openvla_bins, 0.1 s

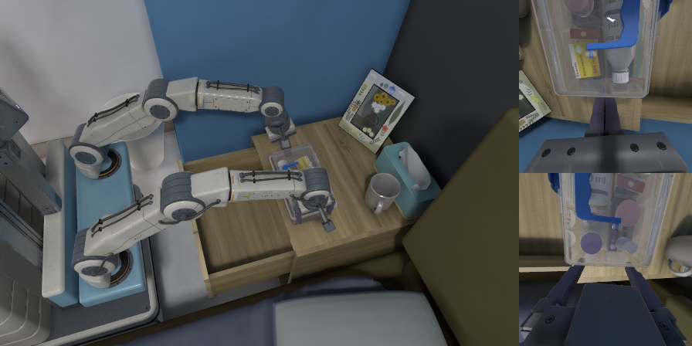R 157 123 1053, 13 40 91, 95 -31 0, 77. L 91 -66 1182, 24 52 82, -92 38 3, 0. Camera 1185, 2 -57 -82

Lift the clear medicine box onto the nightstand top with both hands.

129 130 132 128 128 128 245 129 131 132 128 128 128 16
